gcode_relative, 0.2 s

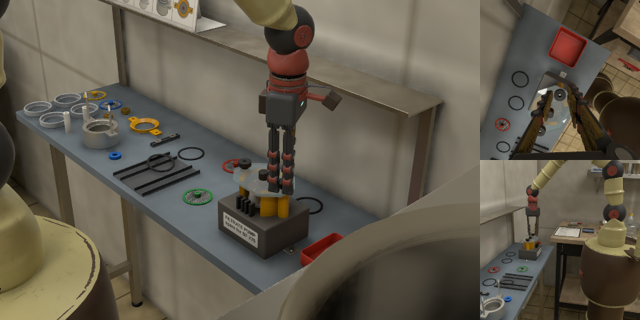R 481 -273 153, 0 0 -100, -99 -14 0, 32. Camera -467 -687 748, 78 41 -48, 47 -88 0

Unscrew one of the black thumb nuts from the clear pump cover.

G91 G1 X0.4 Y0.3 Z-0.1 A0.1 B0.0 C-25.3 S31.8
